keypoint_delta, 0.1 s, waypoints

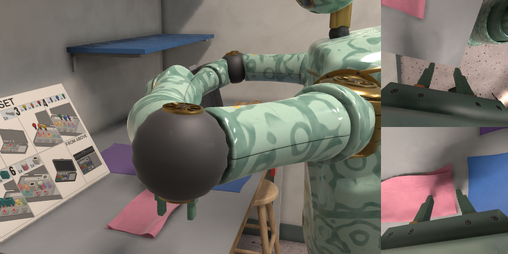R -65 445 1020, -2 100 -5, 31 5 95, 52. L -28 339 663, 0 100 0, 95 0 -32, 45. Base. Camera 469, 0 27 96, 100 1 0

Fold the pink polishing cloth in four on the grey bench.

R500509500499500500500500500 L501500501497500498497499498 B500500500
